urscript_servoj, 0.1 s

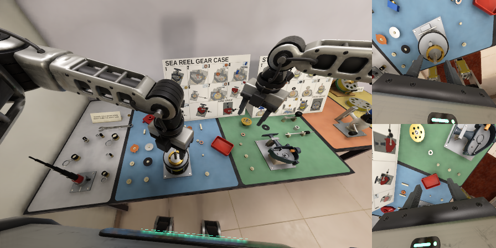R joints 100 47 -103 105 -85 83 -81, 439 -203 982, 0 0 -100, -68 -73 0, 64. L joints 94 27 -102 125 -93 80 -107, 303 58 944, 0 0 -100, -42 -91 0, 52. Torso joints 438. Base. Head 4 50. Camera 117 5 1306, 64 5 -77, 7 -100 0
servoj([1.7512, 0.8283, -1.8055, 1.8260, -1.4784, 1.4464, -1.4158]) # right
rq_move(106) # right
servoj([1.6380, 0.4741, -1.7812, 2.1900, -1.6270, 1.3909, -1.8647]) # left
rq_move(134) # left
set_torso([0.438])
set_base([0.000, 0.000, 0.0000])
set_head([0.0706, 0.8743])

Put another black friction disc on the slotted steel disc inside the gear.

servoj([1.7516, 0.8274, -1.8053, 1.8263, -1.4783, 1.4469, -1.4147]) # right
servoj([1.6986, 0.5591, -1.7261, 2.2306, -1.5385, 1.4365, -1.8312]) # left
